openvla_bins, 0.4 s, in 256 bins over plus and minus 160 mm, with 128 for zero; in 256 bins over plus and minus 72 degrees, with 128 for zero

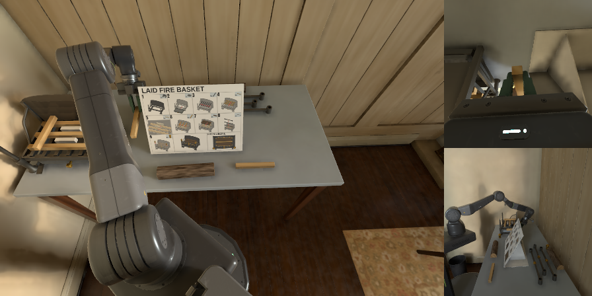R -384 -175 937, 5 90 44, 100 -8 5, 19. Base. Camera 809, 0 -55 -83

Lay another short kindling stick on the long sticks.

111 138 68 129 100 87 25 128 128 128
